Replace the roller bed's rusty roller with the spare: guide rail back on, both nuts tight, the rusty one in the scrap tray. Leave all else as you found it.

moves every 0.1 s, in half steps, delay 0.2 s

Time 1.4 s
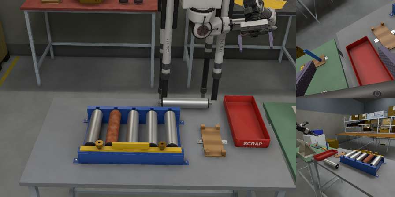C535 R616669591497552415404522517110e662685705

hold
R500496500
R500484500e500484500
R500468500e500468500
R500454500e500456500
R500454500e500458498
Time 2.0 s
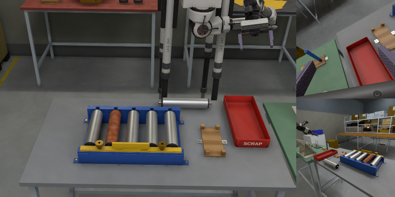C535 R616667591497552415404522517110e662684705

R500460500e500462498
R500462500e500462500
R500464500e500462500
R500458500e500458500
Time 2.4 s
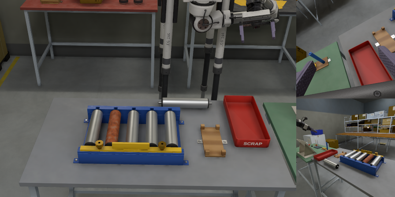C535 R616656591497552415404522517110e662673705

R500458500e500456500
R500456500e500456500
R500458500e500458500
R500466500e500462502
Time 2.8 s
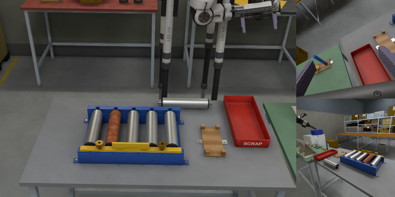C535 R616647591497552415404522517110e662664705

R500480500e500474504
hold
hold
hold
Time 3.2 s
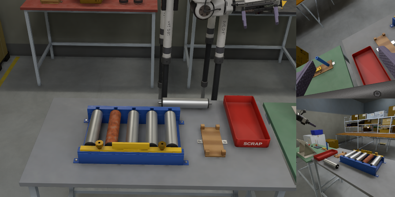C535 R616643591497552415404522517110e662658705

hold
hold
B500499500
B501496501
B503491503
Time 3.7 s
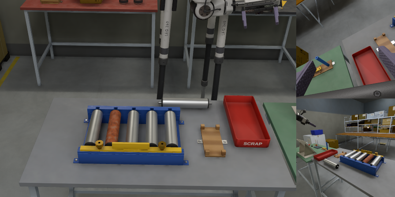C535 R616643591497552415404522517110e662658705

B505486505
B507482507
B508477508
B510473509
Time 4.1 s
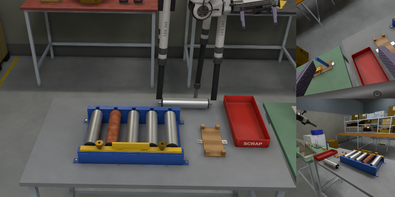C535 R614643590498552415404522516110e659658705

B511470510
B512467511
B513463512
B514461514
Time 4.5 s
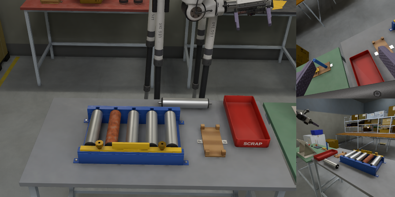C535 R607643586500552415403522513110e650658703

B515459514
B515457515
R500500500 B516456515
B516456515
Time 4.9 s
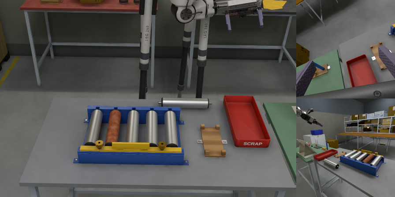C535 R598643581504552415403522509110e636658699

B516456515
B516456515
B516457515
B515458514
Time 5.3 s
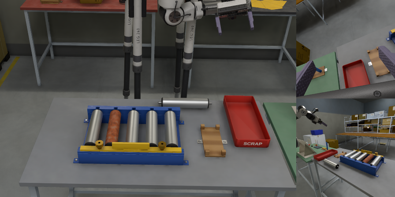C535 R587643575508552415403522505110e620658694

B514460514
B513463513
B512466512
B511469510
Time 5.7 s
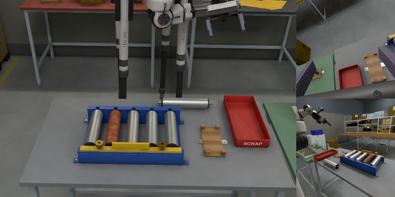C535 R578643569511552415403522501110e605658689

B510473509
B509477508
B507481507
B505485505
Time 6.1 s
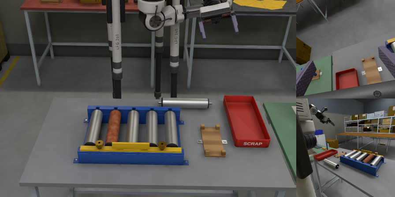C535 R570643563514552416403522498110e593658684

B503489503
B502494502
hold
hold
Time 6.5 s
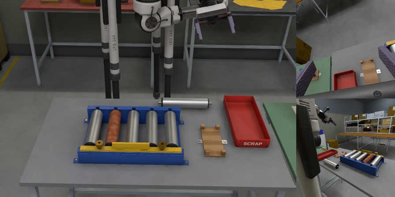C535 R568643561515552416403522496110e589658682

hold
hold
hold
hold
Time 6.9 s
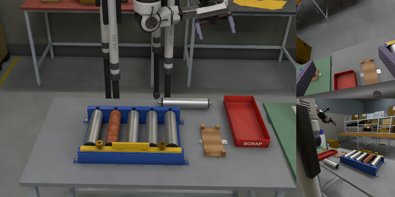C535 R568643561515552416403522496110e589658682

R495506493503504494500
R486516485509510485493
R473530471519520473500
R463544457527530462486
R451558443533540453500
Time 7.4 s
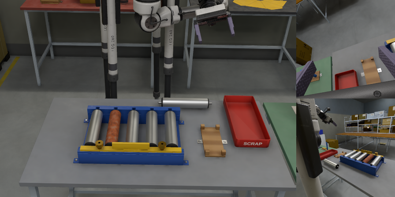C535 R566645559515555418404529502110e590655679

R443566435538548448487
R439568432540554448500
R439568434539560450493
R441568434539564454500
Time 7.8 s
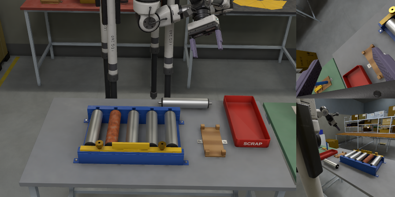C535 R557656548513568428422552535089e590646665

R441566434538566456493
R439566432537568462500
R441568434537570466493
R442572437534572470500
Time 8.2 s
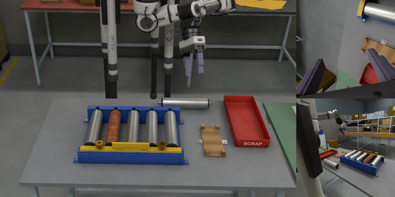C535 R544670534509583445467555577075e586638641

R445574441534574471492
R449580446534578478500
R450584448534578482492
R454588451533580486500
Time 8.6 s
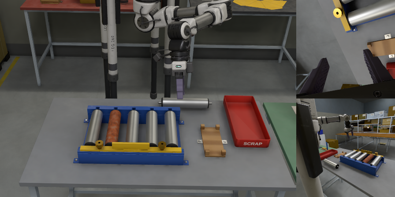C535 R532686520506593465524533591060e577639616

R456586453530580489494
R461578458527572495500
R466566465521560498500
R476546475514542501500
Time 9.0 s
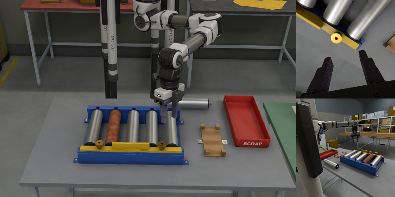C535 R522704510502599487574507567046e564648596

R486528485508526501500
R495510493504512501500
R498502498
hold
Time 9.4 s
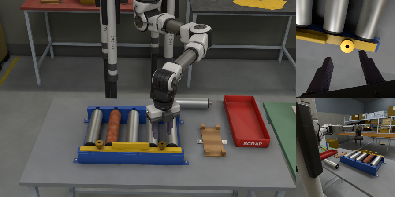C535 R517715504500600500592500539046e555655586

hold
R502504500
R502508500500500500497
R502518502
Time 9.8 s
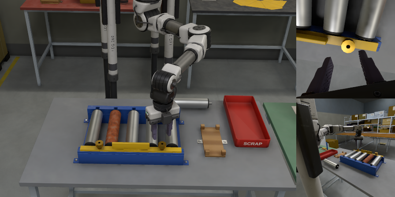C535 R516715504500600500593500538046e554655586

R501528504
R503536507
R505540505500502500500
R503538505
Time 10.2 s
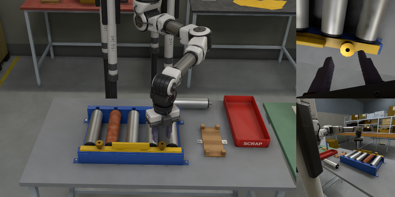C535 R517720505500600500593500538043e555657586

R501532504
R502522502498500500497
R502514502
R502506502500500500500
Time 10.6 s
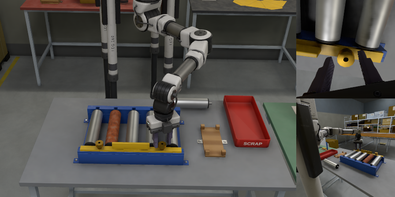C535 R517727506500600500593500537043e556661587

hold
hold
R500500500500500500460
hold
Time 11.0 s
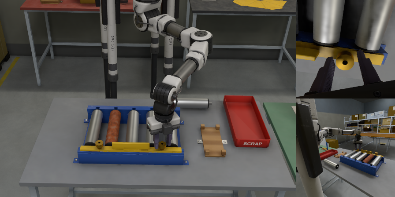C535 R518728506500600500593500537040e556661587

hold
hold
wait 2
R502500500500452500500
R502500500500404500500
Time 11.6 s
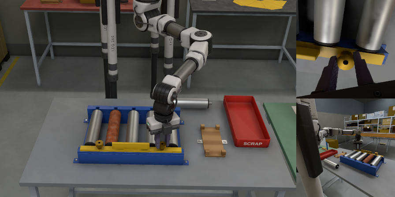C535 R517728506500600500593500537027e556661587

R502500500500384500500
R502500500500382500500
R502500500500382500500
R502500500500382500500e500504500
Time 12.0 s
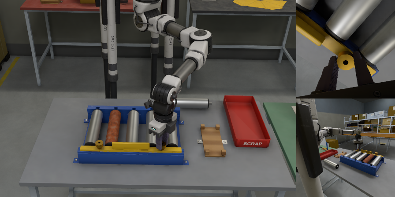C535 R517728506500600500543500591027e556660587

R502500500500382500500
R502498500500382500500
R502500502500382502500
R502500502500380502500
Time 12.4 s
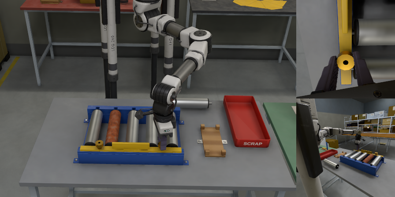C535 R517728506501600500470500595027e556661586

R502500502500380500500
R502500502500382500500
R502500502500382500500
R502500502500382500500
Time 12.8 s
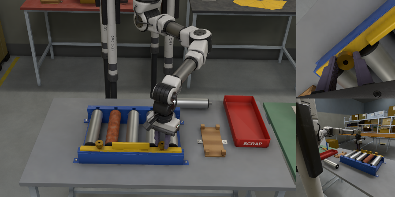C535 R517728505500600500408500539027e556660586

R502500502500382500500
R502500502500382500500
R502500502500382500500
R500500502500382500500
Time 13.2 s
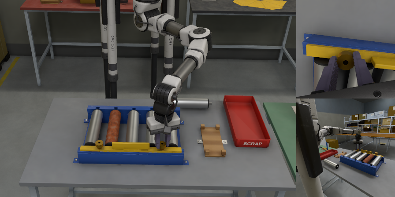C535 R517728505500600500410500457027e555658586

R500500502500382500500
R500500502500382500500
R500500502500380500500
R500500502500382500500
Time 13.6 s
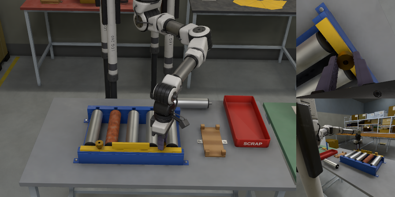C535 R518728505500600500473500404027e555657586

R500500502500382500500
R500500502500390500512
R500500500500430500500
hold
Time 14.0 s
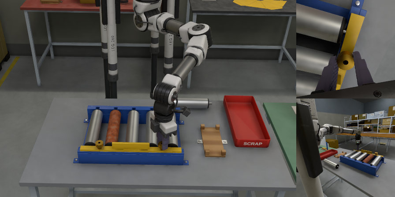C535 R517728506500600500556500417027e555654586

R500500500498496500500
hold
hold
hold
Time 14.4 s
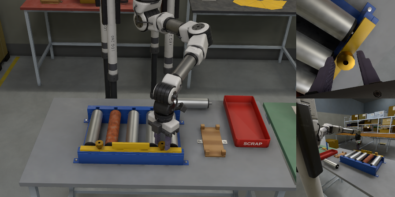C535 R517728506500600500572500430039e555653587

R500500500502548500500
R500498500502594500500
R500500500500614500500
R500500500500616500500
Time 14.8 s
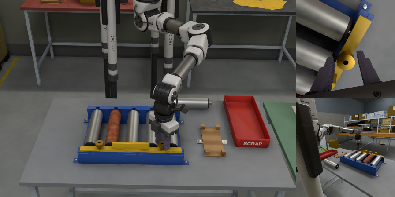C535 R518728506500600500554500416039e555654587

R500500500500616500500
R500500500500616500500
R500500500500616500500
R500500500500616500500
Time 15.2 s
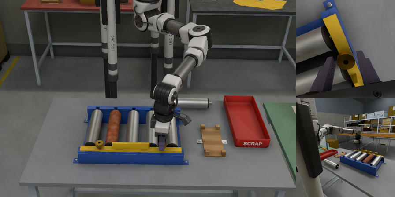C535 R518728506500600500473500404039e555656586

R500500500500616500500
R500500500498616500500
R500500500498616500500
R500500500500614500500
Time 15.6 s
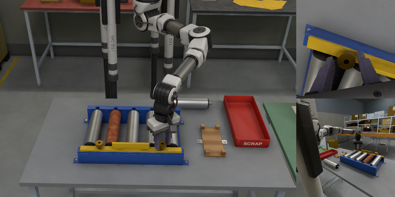C535 R518728506500600500406500466039e556658587

R500500500500614498500
R500500500500616500500
R500500500500616500500
R500500498500616500500
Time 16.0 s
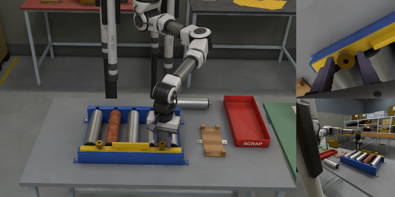C535 R518728506501600500407501538039e556658587

R498500500500616500500
R500500500500616500500
R500500500500616500500
R500500500500616500500
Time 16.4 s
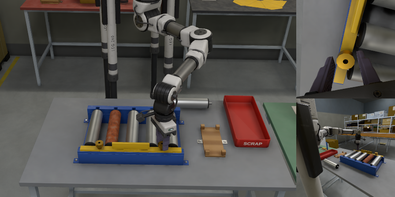C535 R517728506500600500467500594039e556660587

R500500500500616500500
R500500500500616498500
R500500500500616498500
R498500500500616500500
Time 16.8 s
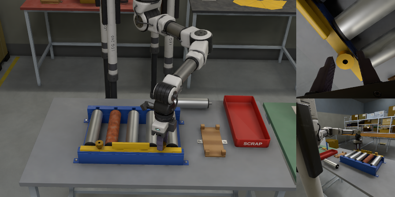C535 R518728506500600500549500587039e556661587

R500500500500614500500
R502500500500606500461
R500500500500570500500
hold
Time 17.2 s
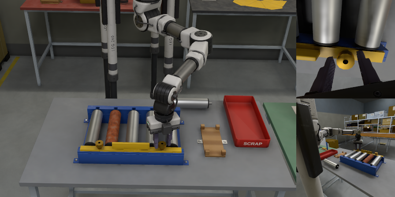C535 R517728506500600500598500522039e556661587

hold
hold
hold
R500500500500492500500
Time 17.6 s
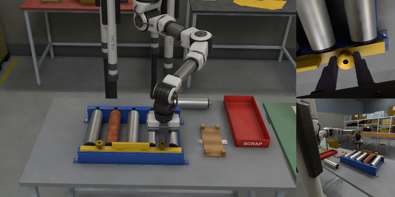C535 R517728506500600500600500501028e556662587

R500500500500454500500
R500500500500410500500
R500500500500388500500
R500500500500384500500
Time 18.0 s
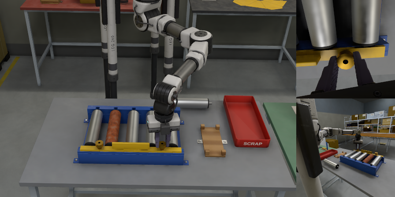C535 R517728506500600500597500524027e556661587

R500500500500384500500e502502502
R500500500500384500500
R502500500500384500500
R502500500500384500500
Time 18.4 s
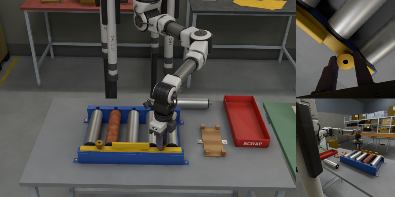C535 R517728506500600500547500588027e556661587

R502500500500384500500
R500500500500384500500
R500500500500384500500
R500500500500384500500
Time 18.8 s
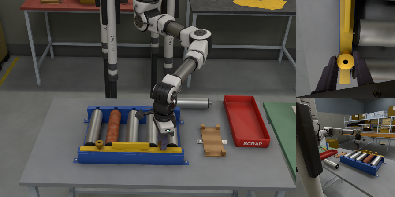C535 R517728506500600500465500594027e556660587

R502500500500384500500
R502500500500384500500
R502500500500384500500
R502500500500384500500
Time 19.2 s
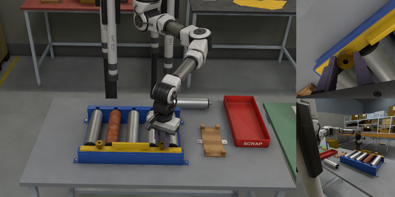C535 R517728506501600500407500536027e555659586

R502500500498384500500
R502500500498384500500
R502500500500382500500
R502500500500382500500e502500502
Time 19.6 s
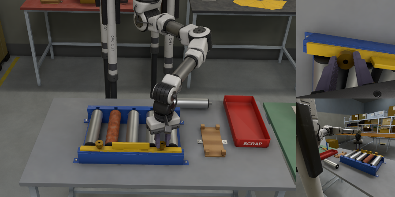C535 R517728506500600500411501454027e555657586

R502500500500384500500
R502500500500384500500
R502500500500384500500
R502500500500384500500
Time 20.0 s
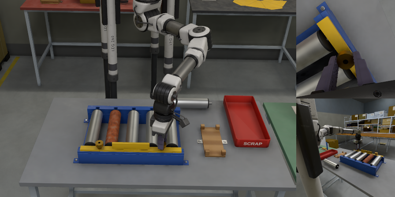C535 R517728506500600501486501401027e555656586

R502500500500384500500
R502500500500392500512
R502500500500430500500
hold
